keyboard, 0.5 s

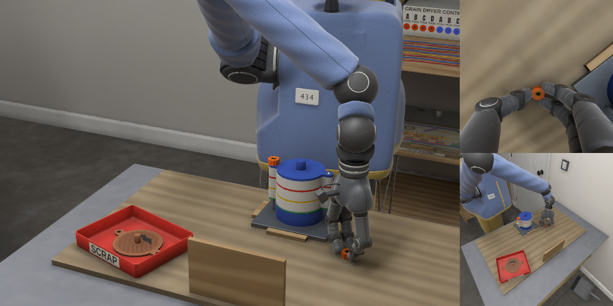R 245 838 1370, 0 100 -1, -34 1 94, 14, tips 0 -19 176, 15 19 178, -15 17 178. Base. Camera 874, 0 41 91, 100 1 0

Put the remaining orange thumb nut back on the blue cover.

> a2 r23 w6 q7 x14
